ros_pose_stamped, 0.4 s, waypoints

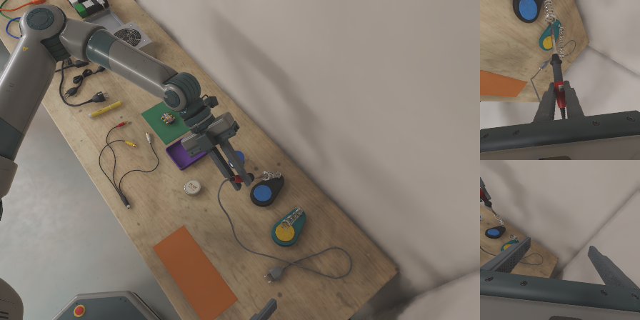R 704 -4 1197, 70 66 -28, 71 -60 37, 128. L 622 334 1106, 48 -58 -66, 84 8 53, 18. Camera 599 -56 1903, 3 49 -87, 100 -7 -1
right_pose: {position: {x: 0.7043, y: -0.0037, z: 1.1971}, orientation: {x: -0.672, y: -0.436, z: -0.588, w: 0.109}}
right_gripper: {position: 0.1280}
left_pose: {position: {x: 0.6219, y: 0.3344, z: 1.1056}, orientation: {x: 0.677, y: 0.609, z: -0.020, w: 0.412}}
left_gripper: {position: 0.0183}

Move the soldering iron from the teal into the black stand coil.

right_pose: {position: {x: 0.7042, y: -0.0035, z: 1.1972}, orientation: {x: -0.672, y: -0.436, z: -0.589, w: 0.109}}
left_pose: {position: {x: 0.6438, y: 0.3542, z: 1.0671}, orientation: {x: 0.680, y: 0.608, z: -0.015, w: 0.410}}
left_gripper: {position: 0.0000}
